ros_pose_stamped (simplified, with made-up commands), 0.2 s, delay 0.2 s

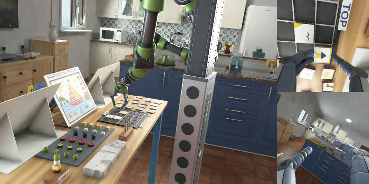R 387 -393 481, 43 -89 16, -78 -27 57, 54, tips 0 -36 145, 12 35 147, -12 35 147. L 413 -141 44, 7 1 -100, 98 16 7, 44, tips 0 32 145, 12 -30 146, -12 -30 146. Base. Camera -377 1320 588, 40 -88 -26, -90 -43 9
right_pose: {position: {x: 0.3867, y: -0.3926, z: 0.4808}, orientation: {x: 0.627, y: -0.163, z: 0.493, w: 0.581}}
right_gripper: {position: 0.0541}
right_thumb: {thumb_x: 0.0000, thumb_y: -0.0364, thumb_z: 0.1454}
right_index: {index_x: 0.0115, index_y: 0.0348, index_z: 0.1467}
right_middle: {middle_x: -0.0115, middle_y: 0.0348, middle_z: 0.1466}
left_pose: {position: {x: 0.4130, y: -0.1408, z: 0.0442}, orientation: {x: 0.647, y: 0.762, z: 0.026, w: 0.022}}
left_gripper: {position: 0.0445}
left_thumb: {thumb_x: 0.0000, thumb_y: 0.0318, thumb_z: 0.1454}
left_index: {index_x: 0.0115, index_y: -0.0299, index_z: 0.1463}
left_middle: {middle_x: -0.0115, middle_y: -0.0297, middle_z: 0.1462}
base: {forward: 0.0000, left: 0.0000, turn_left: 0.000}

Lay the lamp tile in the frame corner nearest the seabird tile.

right_pose: {position: {x: 0.3866, y: -0.3926, z: 0.4808}, orientation: {x: 0.627, y: -0.163, z: 0.493, w: 0.581}}
right_gripper: {position: 0.0545}
right_thumb: {thumb_x: 0.0000, thumb_y: -0.0358, thumb_z: 0.1455}
right_index: {index_x: 0.0115, index_y: 0.0345, index_z: 0.1466}
right_middle: {middle_x: -0.0115, middle_y: 0.0345, middle_z: 0.1465}
left_pose: {position: {x: 0.4130, y: -0.1424, z: 0.0346}, orientation: {x: 0.648, y: 0.760, z: 0.023, w: 0.026}}
left_gripper: {position: 0.0295}
left_thumb: {thumb_x: 0.0000, thumb_y: 0.0288, thumb_z: 0.1442}
left_index: {index_x: 0.0115, index_y: -0.0265, index_z: 0.1456}
left_middle: {middle_x: -0.0115, middle_y: -0.0268, middle_z: 0.1459}
base: {forward: 0.0001, left: 0.0001, turn_left: -0.001}
